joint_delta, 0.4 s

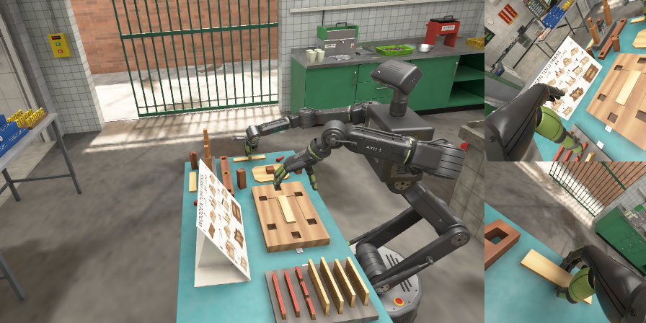R joints 79 25 -83 45 45 -92 103, 642 -355 15, 0 -1 -100, 14 -99 1, 33, tips 15 20 125, 24 68 126, 6 68 126, -10 40 66, -22 39 59. L joints -19 118 34 91 119 -64 -4, 481 381 314, 0 0 -100, -94 34 0, 96, tips 15 12 123, 21 -106 124, 4 -106 125, -13 -107 122, -28 -104 102. Torso joints 343. Base. Camera 612 1253 903, 4 -87 -49, -100 -1 -6

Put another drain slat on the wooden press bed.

R515541507647498441514483t502524494i499488497m500492496r500500495l501500497 L502499500501499499500500 B500500500
